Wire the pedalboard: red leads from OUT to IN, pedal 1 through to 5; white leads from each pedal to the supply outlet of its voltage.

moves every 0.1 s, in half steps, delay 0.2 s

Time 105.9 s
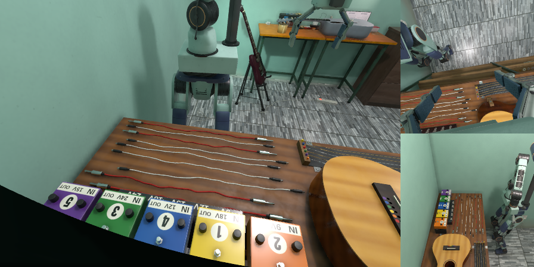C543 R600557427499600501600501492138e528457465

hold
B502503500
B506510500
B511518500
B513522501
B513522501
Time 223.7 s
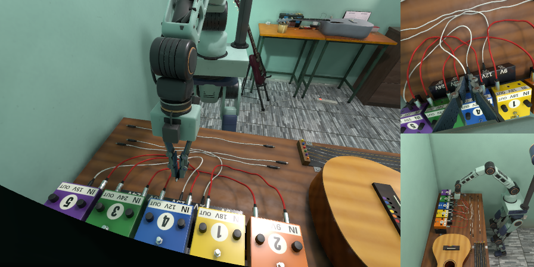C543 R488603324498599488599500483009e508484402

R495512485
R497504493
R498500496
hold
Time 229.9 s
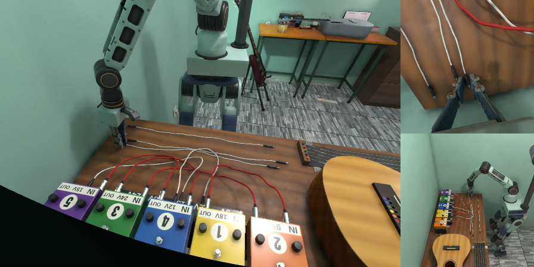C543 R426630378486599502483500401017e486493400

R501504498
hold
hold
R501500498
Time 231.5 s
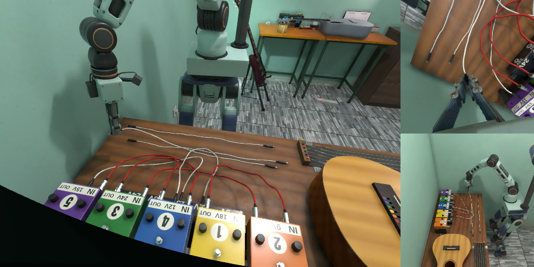C543 R433603365489599491563500422009e489475416

R570500393500444500500
R569502395500448500500
R567506398498450499500
R559518407498454499500
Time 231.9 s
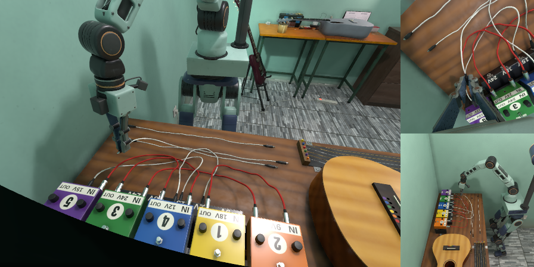C543 R447601344493599488589501455009e490478412

R536538438498468499500e501544462
R515556474497486501500e498538470
R501562503
R494558520
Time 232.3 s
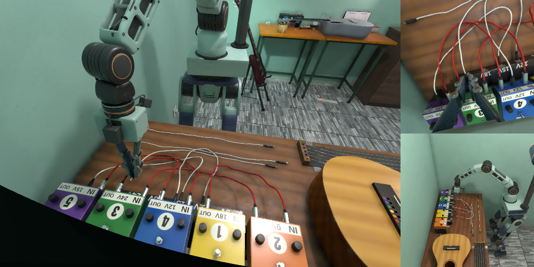C543 R458608327498599487598500482009e491488403

R496556521
R497556515
R497548508
R499536502
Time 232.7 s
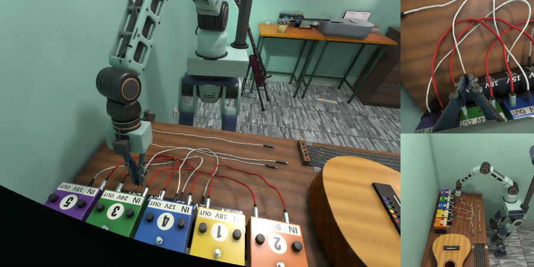C543 R457620330497599486599500483009e488492400

R500522500
R498510499
hold
R500500500
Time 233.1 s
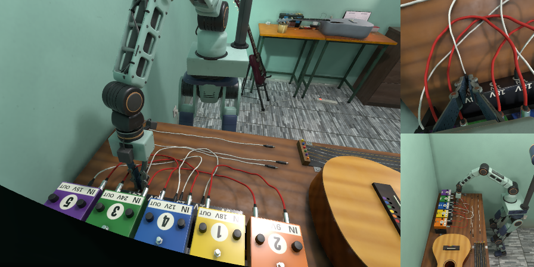C543 R457627331497599486598500483009e487497397

hold
hold
hold
R498500492
R498500484
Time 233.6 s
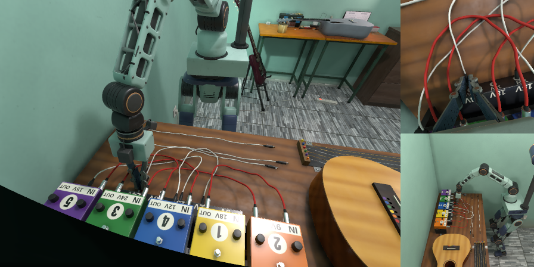C543 R457627331497599486598500483009e487497397

R498500482
R495500482
R496498481500500500500
R495498475
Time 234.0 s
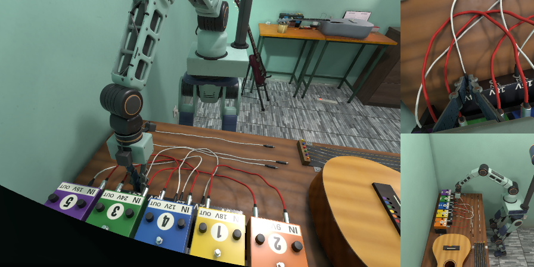C543 R457627328497599486598500483009e487499396

R493500471
R492500468
R494500472
R495500475
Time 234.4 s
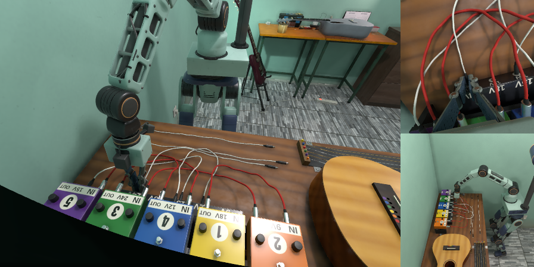C543 R456627327498599489598500483009e487501395

hold
hold
R497500491
R499502504
R501502506
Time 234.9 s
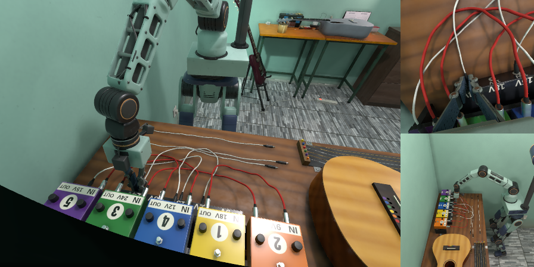C543 R456627327498599489598500482009e487502394

R499500504498500499510
R499500504501500498508
hold
hold
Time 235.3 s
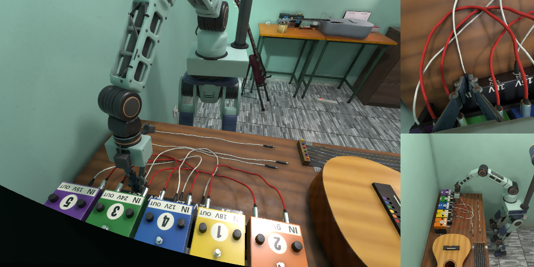C543 R456627327497599486598500483011e487500396

R499498502
R499478504
R500454507
R501432510
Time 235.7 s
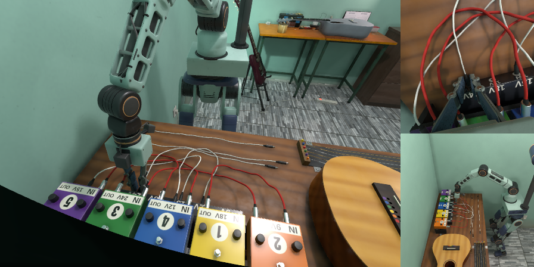C543 R456627327497599487598500483017e487500396

R501422510
R502416511
R507416512500498500500
R531432515500488500500
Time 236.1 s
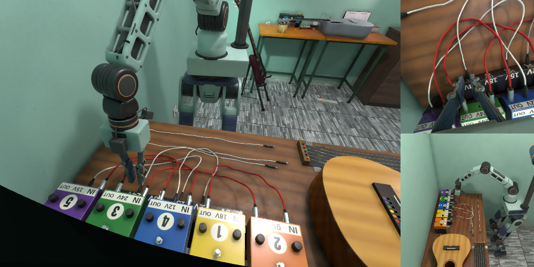C543 R456614329498599486598500482017e489491401

R560448518500476500500
R591472522503462499500
R611492525503454499500
R616504524500452500500
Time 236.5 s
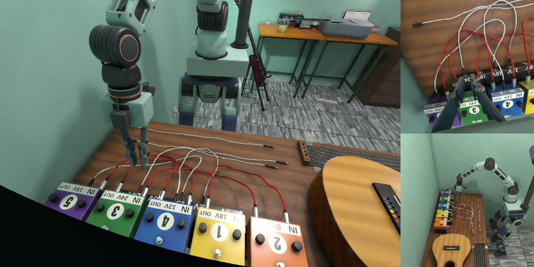C543 R463599333499599485600500491017e493480409

R619504523500450500500
R616502524503450499500
R616502524503450499503
R618502525501450498500
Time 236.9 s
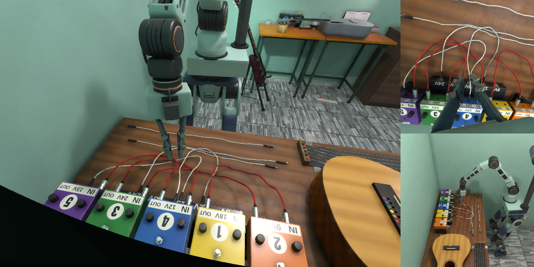C543 R488598338503599486596501528017e500473415

R617502526501450498500
R619504526501450498500
R618504525500450500500
R619502526500450500500
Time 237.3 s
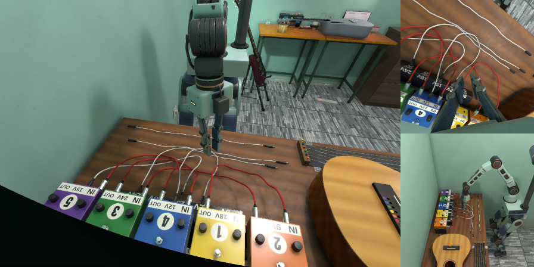C543 R514598344508599489578500562020e506470417

R616502524501450498500
R613508524501452498500
R610518522501454498500
R598540519500460500500
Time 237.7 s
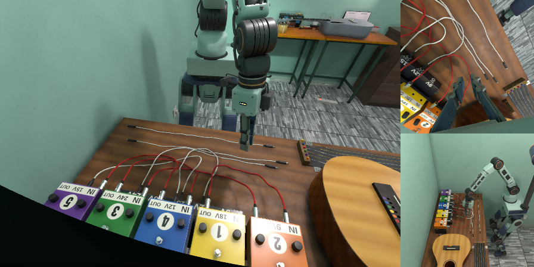C543 R540599350511599493549500587020e512470417

R576562512500472500500
R553574506499482497500
R529572503499492497500
R513556502
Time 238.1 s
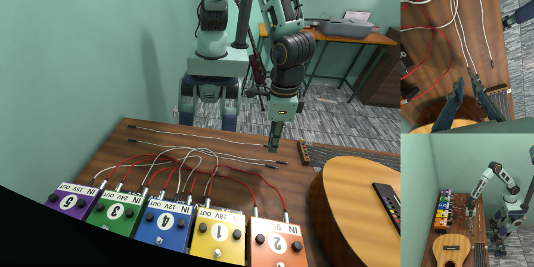C543 R561607354513599497521500598020e520476410

R506534499
R501518498
R500508500
R500504500
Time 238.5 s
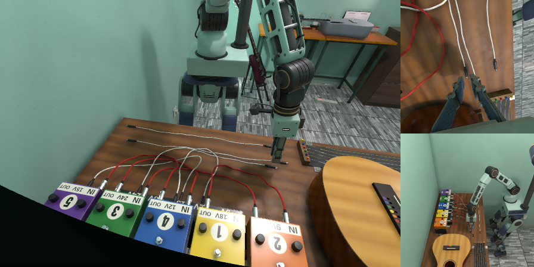C543 R565619354514599498518500598020e523483403

hold
hold
hold
R497514501500504500500
R493528500500508500497
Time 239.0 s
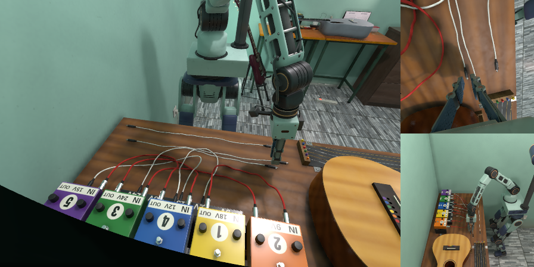C543 R565621354514599498518500598020e524484403

R493536500500508500500
R497534498500508500500
R498528499
R501520498
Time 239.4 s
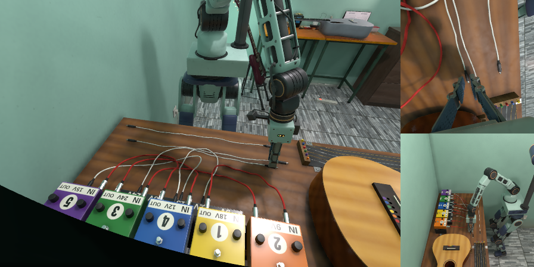C543 R564626354514599497522500598017e524487401

R502514501
R502508501500502500483
hold
R500506500500500500500
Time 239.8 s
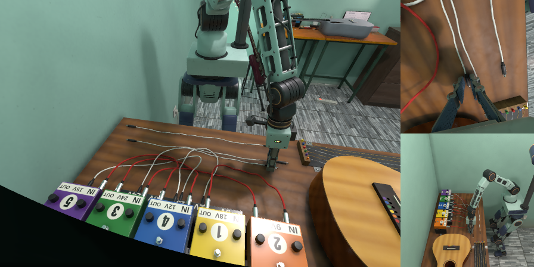C543 R564630354514599497524500597017e526490399

R499504497
hold
hold
R498500499
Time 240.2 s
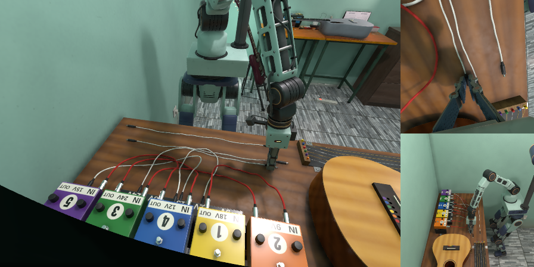C543 R564630354514599497525499597009e526490398

R492480502499506502500
R483458508500516500500
R473452516500534500500
R463464524500550500500
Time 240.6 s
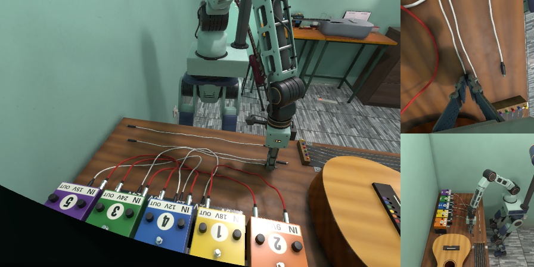C543 R564629354513599497526500596009e526488400

R458472527500556500500
R451474528500558500500
R444474528500558500500
R436474528502558501500
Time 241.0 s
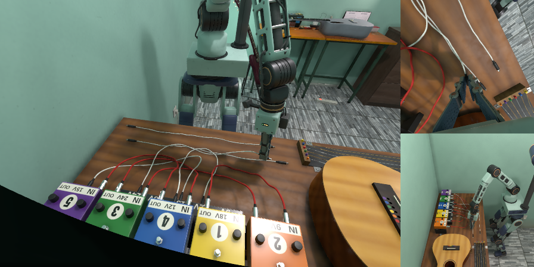C543 R556621359512599492557500582009e525478408

R421472529503556499500
R405470528500556500500
R391472527500550500500
R380474526502544501500
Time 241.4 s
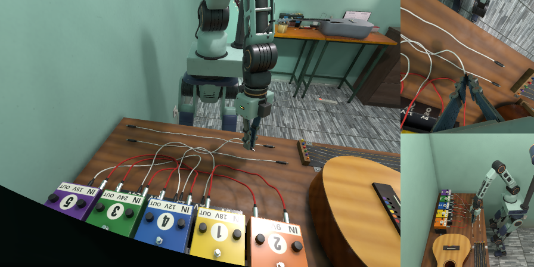C543 R542615365507599488587500550009e524470418

R375474523502538501500e463478531
R375474523502536501500
R376476517502536501500
R376478507501534503500
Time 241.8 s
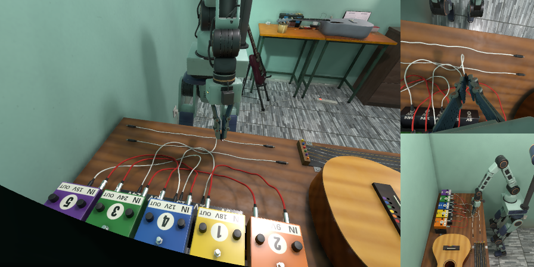C543 R516608371503599486598500518009e515464426

R380478483501530503500
R387482457502526501500
R403490429502518501500
R418494406499510502500
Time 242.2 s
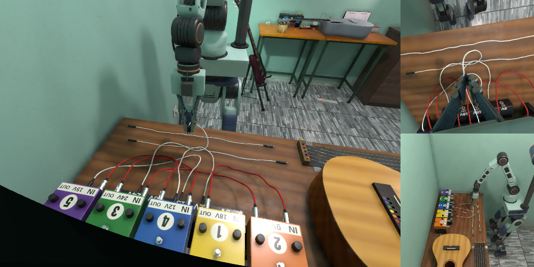C543 R490603371499599486600500492009e507462429

R436496393
R446498388
R448502382
R452506387
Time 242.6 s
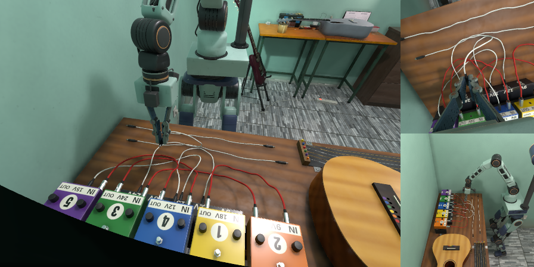C543 R471601352498599487599500483009e500470418

R459520402
R471534424
R484534449
R494528470
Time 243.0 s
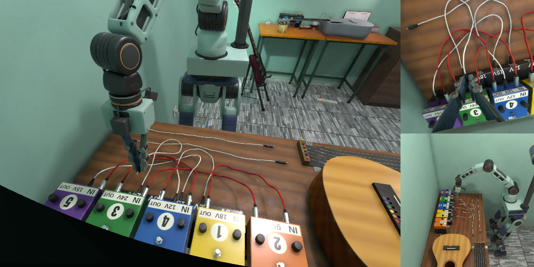C543 R461603328498599488599500483009e494486403

R499514483
R499504490
R501500496
hold
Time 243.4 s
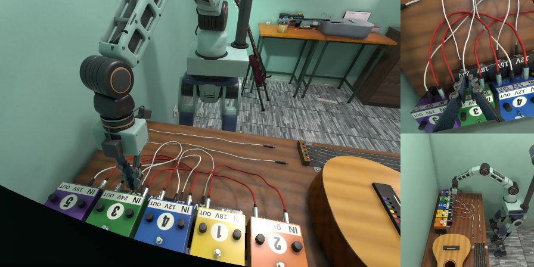C543 R458609320498599487599500483009e492494397

hold
hold
hold
R498498492
R497498483
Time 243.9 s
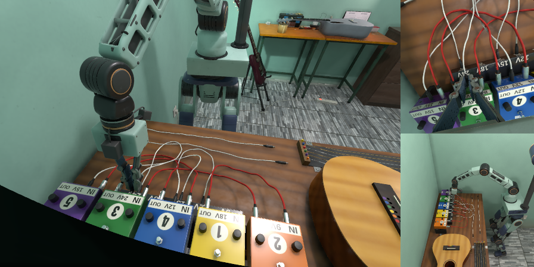C543 R458609320498599486599500483009e492494397

R496500481
R498502482
R497500479
R496500473
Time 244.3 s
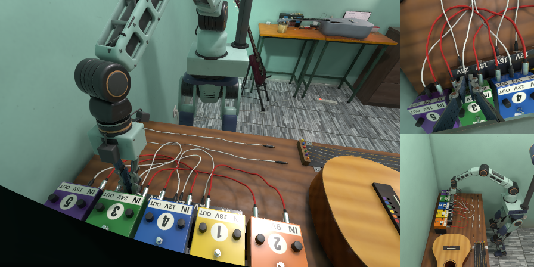C543 R458609317498599487599500483009e492497396

R495500471
R495500471
R496500473
hold
